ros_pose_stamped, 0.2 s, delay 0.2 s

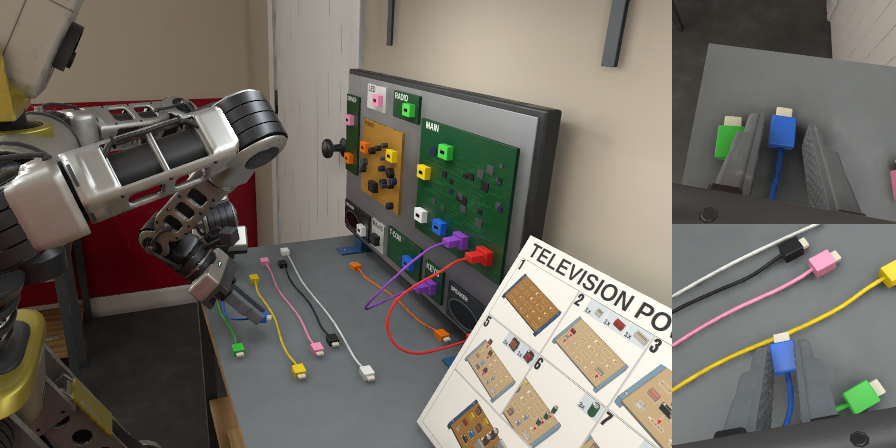R 363 -21 49, 67 -22 -71, -31 -95 1, 17. L 354 303 18, 9 70 -71, 99 -13 0, 30. Base. Camera 192 -853 524, 33 88 -35, 94 -35 1
right_pose: {position: {x: 0.3634, y: -0.0209, z: 0.0490}, orientation: {x: 0.912, y: -0.143, z: 0.379, w: 0.062}}
right_gripper: {position: 0.0168}
left_pose: {position: {x: 0.3539, y: 0.3029, z: 0.0182}, orientation: {x: -0.695, y: -0.609, z: -0.287, w: 0.253}}
left_gripper: {position: 0.0297}
base: {forward: 0.0000, left: 0.0000, turn_left: 0.000}

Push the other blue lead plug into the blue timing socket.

right_pose: {position: {x: 0.3636, y: -0.0209, z: 0.0487}, orientation: {x: 0.912, y: -0.143, z: 0.379, w: 0.062}}
right_gripper: {position: 0.0000}
left_pose: {position: {x: 0.3541, y: 0.3037, z: 0.0172}, orientation: {x: -0.695, y: -0.608, z: -0.287, w: 0.253}}
left_gripper: {position: 0.0000}
base: {forward: 0.0000, left: -0.0001, turn_left: 0.000}
